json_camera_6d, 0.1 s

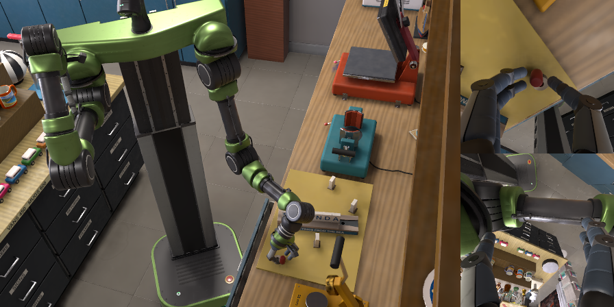R -468 -171 1391, 8 70 71, 26 67 -70, 126, tips 0 -75 146, 12 74 147, -12 74 147. L 191 381 1753, 8 70 71, -90 36 -26, 31, tips 0 24 145, 12 -23 146, -12 -23 147. Base. Camera 2437, -8 -71 -70
{"right": {"position": [-0.468, -0.171, 1.391], "rotation": [0.963, -0.239, 0.124, 0.256, 0.669, -0.698], "gripper": 0.126, "thumb": [0.000, -0.075, 0.146], "index": [0.012, 0.074, 0.147], "middle": [-0.012, 0.074, 0.147]}, "left": {"position": [0.191, 0.381, 1.753], "rotation": [0.438, 0.611, -0.659, -0.895, 0.363, -0.258], "gripper": 0.031, "thumb": [0.000, 0.024, 0.145], "index": [0.012, -0.023, 0.146], "middle": [-0.012, -0.023, 0.147]}, "base": [0.000, 0.000, 0.000]}

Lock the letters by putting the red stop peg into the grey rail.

{"right": {"position": [-0.468, -0.171, 1.391], "rotation": [0.963, -0.239, 0.123, 0.256, 0.669, -0.698], "gripper": 0.126, "thumb": [0.000, -0.075, 0.146], "index": [0.012, 0.074, 0.147], "middle": [-0.012, 0.074, 0.147]}, "left": {"position": [0.191, 0.383, 1.757], "rotation": [0.438, 0.611, -0.660, -0.895, 0.364, -0.257], "gripper": 0.022, "thumb": [0.000, 0.019, 0.145], "index": [0.012, -0.018, 0.146], "middle": [-0.012, -0.018, 0.147]}, "base": [0.000, 0.000, 0.000]}
